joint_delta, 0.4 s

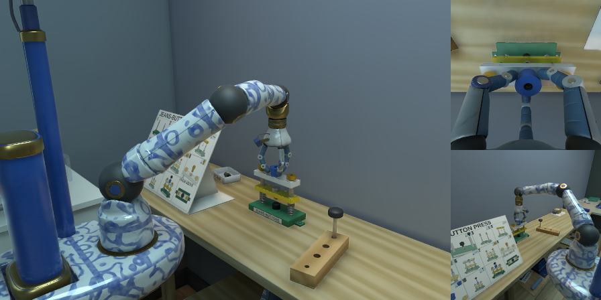R joints 39 54 69 78 -50 81 -34, 595 -19 167, 0 1 -100, 46 89 0, 39, tips 0 -24 146, 26 16 146, -24 14 146. Torso joints 578. Base. Camera -277 -906 612, 57 77 -29, 80 -60 -3

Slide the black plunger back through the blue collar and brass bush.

R498484507477515527487518t500488500i506503500m492504500 B500500500
